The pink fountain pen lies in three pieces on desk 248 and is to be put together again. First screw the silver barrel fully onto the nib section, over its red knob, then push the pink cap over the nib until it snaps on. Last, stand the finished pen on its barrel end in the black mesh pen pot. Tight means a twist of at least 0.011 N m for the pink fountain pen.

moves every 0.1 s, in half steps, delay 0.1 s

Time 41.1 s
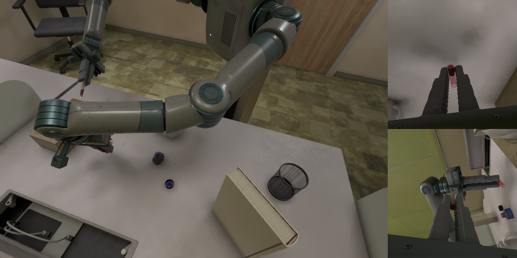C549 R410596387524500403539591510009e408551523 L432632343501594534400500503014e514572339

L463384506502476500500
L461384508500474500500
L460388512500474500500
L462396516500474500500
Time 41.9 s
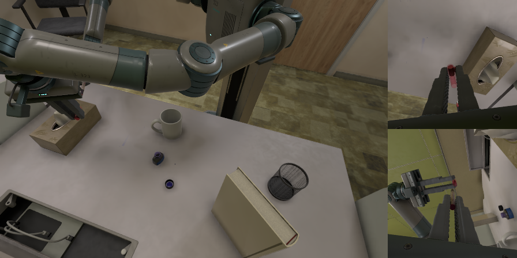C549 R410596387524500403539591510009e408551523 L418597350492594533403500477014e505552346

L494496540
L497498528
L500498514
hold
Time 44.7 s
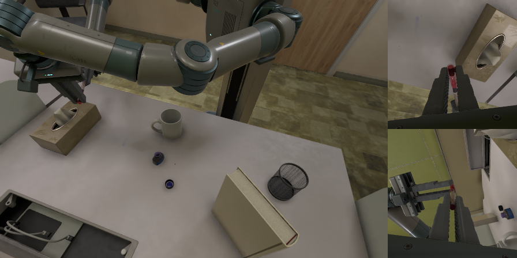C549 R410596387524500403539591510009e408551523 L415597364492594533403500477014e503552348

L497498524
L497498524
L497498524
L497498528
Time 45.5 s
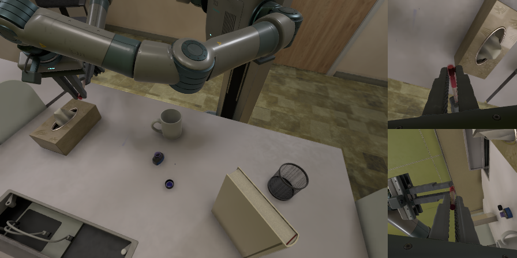C549 R409596389524500403539591510009e408551525 L414597369492595531403500475014e502553349

hold
L502498514
L503498506
L506498499
L507498493
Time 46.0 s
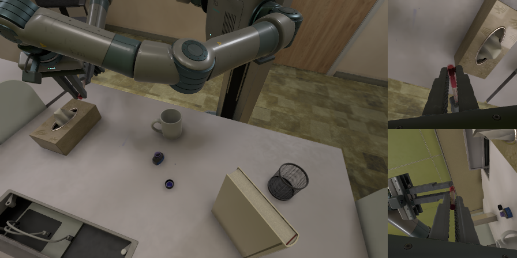C549 R409596388524500403539591510009e408550525 L414597369492595531403500476014e502553349

L507498493
L507498493
hold
hold
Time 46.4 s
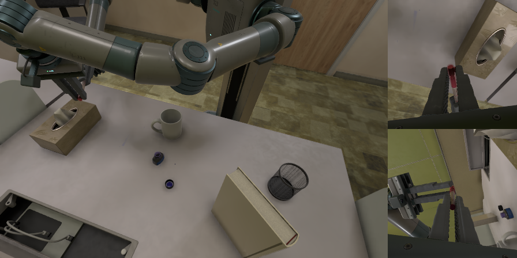C549 R410596387524500403539591510009e408551523 L414597367492594533403500476014e503553349

R502498500
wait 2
R502498500500500500540
R502498500500500500540
R502498500500500500526
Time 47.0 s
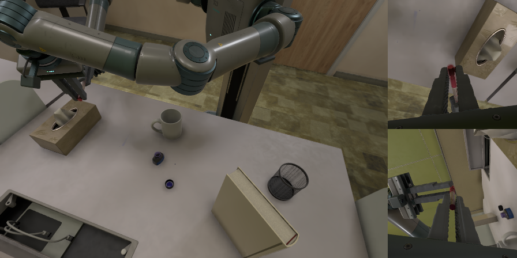C549 R410596387524500403539591510024e408551523 L414597367492594533403500476014e503553348

hold
hold
R504498500
R501498510 L507496491
R497498528 L511492475
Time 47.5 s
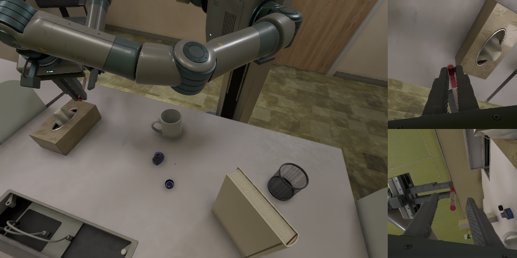C549 R410596387524500403539591510050e408551523 L414597367492594533403500477014e503553349

R491498549 L535488459496504504500
R486496569 L570486451485514508500
R486496577e505502563 L600488450479522512500e593504418
R488496577e507506563 L618488454474526515500
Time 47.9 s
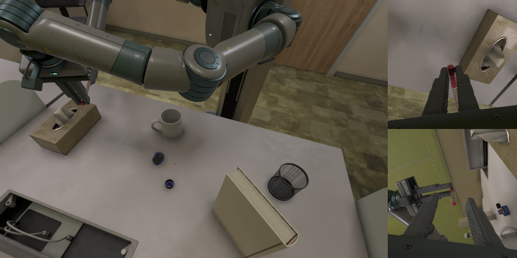C549 R407596396524500403539591510050e408550530 L422595360490596528402496481014e509553343

R489498567500500500500e508504555 L623488459472528515500
R490500551e506496535 L625488461472528515500
R495498532 L623488461472528513500
R498498514 L623488461472528513500
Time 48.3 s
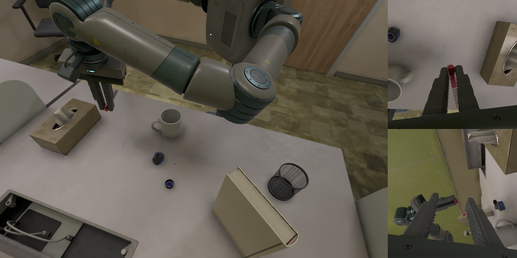C549 R405596408523500403540591510050e410550541 L443593352483598512401483500014e531554327

L623488463472530513500
L623486463470530515500
L621486463470528515500
L621486465470528515500
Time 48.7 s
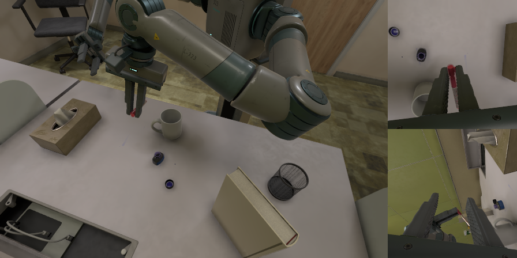C549 R405596408524500403540591510050e410549542 L468591344473596496406475524014e560554316

L621486465472528513500
L621486465472528513500
L619484465472528515500
L619486465470528515500
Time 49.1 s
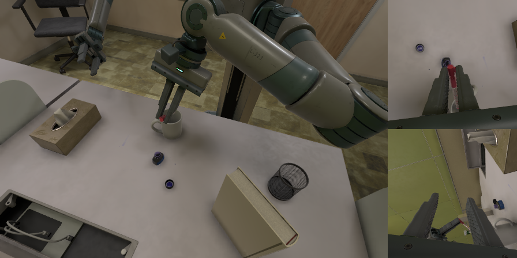C549 R405596408524500403540591510050e410549542 L489588338462591484415473545014e588554314

L618486467472528515500
L618490467472526513500
L618490467474526513500
L620494469474524513500
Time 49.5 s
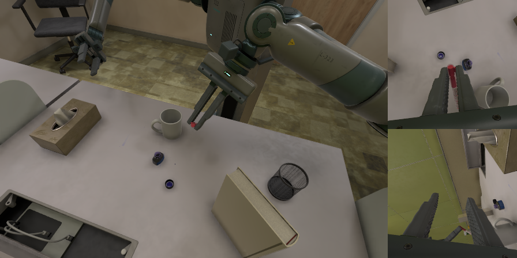C549 R405596408524500403539591510050e410549542 L508587332452585477425474561014e613554319

L620496469476524514500
L620498471476522514500e685478631
L620498471477522512500e671484645
L620498471476522514500e650496657
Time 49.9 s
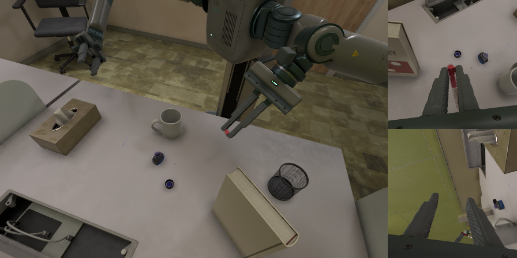C549 R405596408524500403539591510050e410549542 L530586326441576472437479575014e649550338

L620496469476522514500e627502661
L620496469476522514500e606510658
L620496469475522511500e585526648
L620496471475524511500e568554636
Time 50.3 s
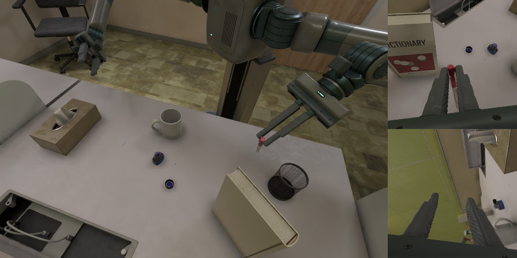C549 R405596408524500403539591510050e410550542 L554586319430565471452487587014e678552374

L616498472475522511500
L609498474477522512500
L591498478481518510500
L566498485485514506500
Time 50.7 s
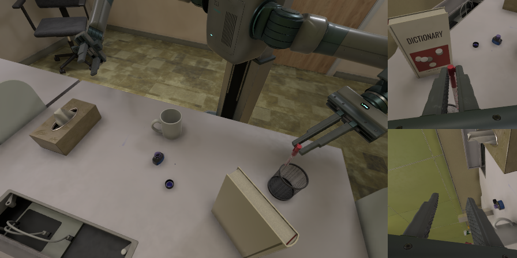C549 R405596408524500403539591510050e410550542 L572586315422556472463496593014e684562390

L537498492492508503500
L518500498
hold
L502498502498500500500
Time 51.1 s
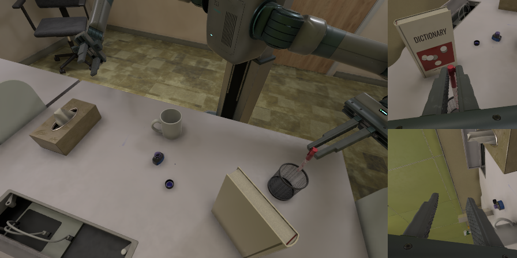C549 R405596408524500403539591510050e410550542 L579586313420553473468499595014e685570395

hold
hold
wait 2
R500498504 L498498504
hold
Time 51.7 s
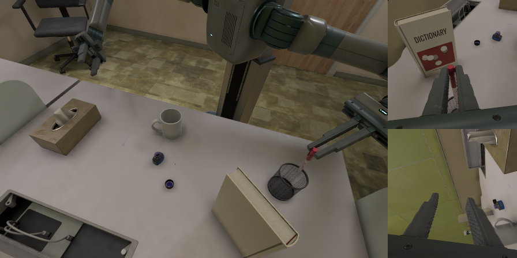C549 R405596408524500403539591510050e410550542 L579586313420553473468500595014e685570396

hold
R500498504
hold
hold
L502508502
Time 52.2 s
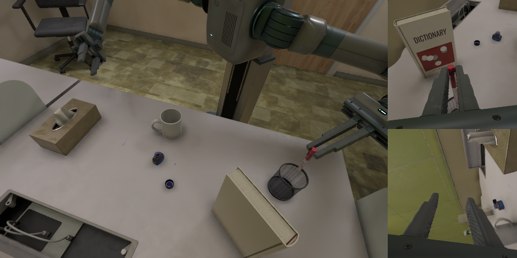C549 R405596409524500403539591510050e410550542 L578586313420553473468500595014e685570396

L500524500
L500546500
L500564500
L502574500
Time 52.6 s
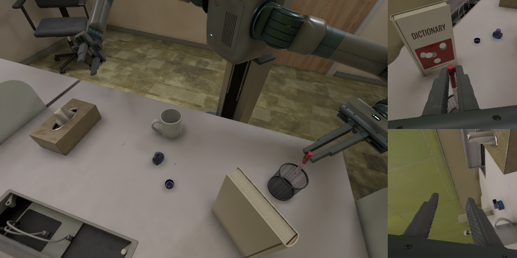C549 R404596409524500403539591510050e410550542 L578594313420553473468500595014e685573396

L504578502e493538509
L504578502e495536511
L502576502e493532507
L502568502
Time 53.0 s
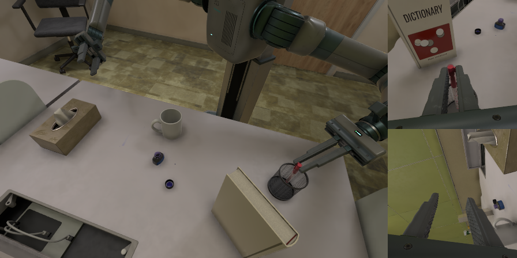C549 R405596409524500403539591510050e410549542 L578606313419553473468500595014e684578398

L502556502
L502540504
L502528504
L502518502
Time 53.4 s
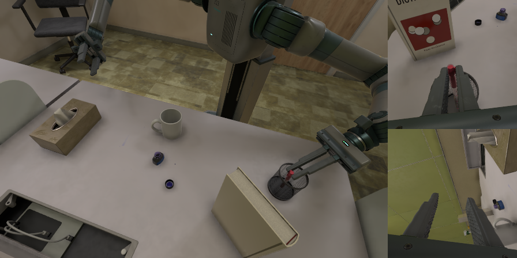C549 R405596409524500403539591510050e410549542 L578617313420553473468500595014e683583400

L502510502
L500504500
L500500502
hold
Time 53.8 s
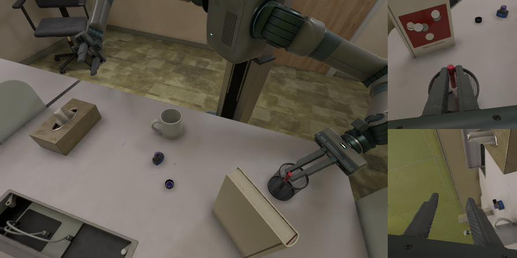C549 R405596409524500403539591510050e410549542 L578618313420553473468500595014e683583400

hold
L502498502500500500513
hold
hold
hold
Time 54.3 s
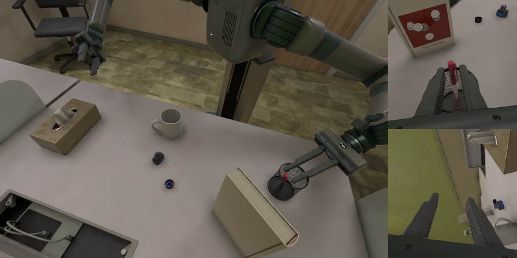C549 R405596409524500403539591510050e410549542 L578618313420553473468500595027e683583400

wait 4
L504492502
L510478505
L519456508
L531432511
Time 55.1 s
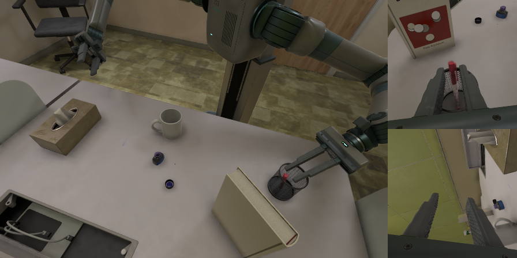C549 R405596409524500403539591510050e410549542 L579616313420553473468500595027e683583400

L539418514
L541414514e510478523
L535426514
L523446511
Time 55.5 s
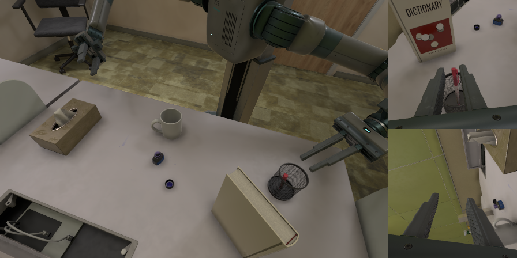C549 R405596409524500403539591510050e410549542 L586602315420553472467500595027e685578404

L513468507
L508484505
L504494502
hold
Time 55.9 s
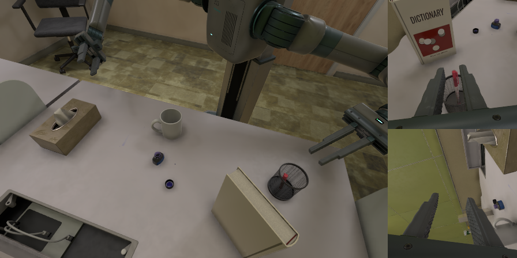C549 R404596409524500403539591510050e410549542 L588597316420553473468500595027e686576406

hold
hold
hold
hold
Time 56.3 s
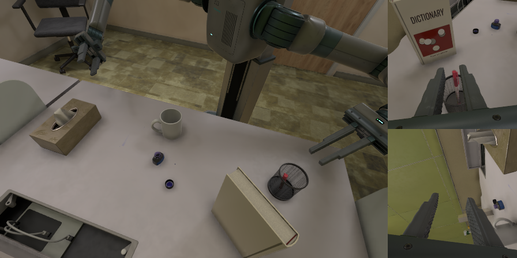C549 R405596409524500403539591510050e410549542 L588597316420553473468500595027e686576406

hold
hold
hold
hold
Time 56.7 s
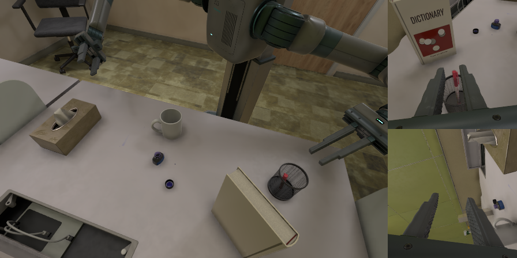C549 R405596409524500403539591510050e410549542 L588597316420553473468500595027e686576406

done
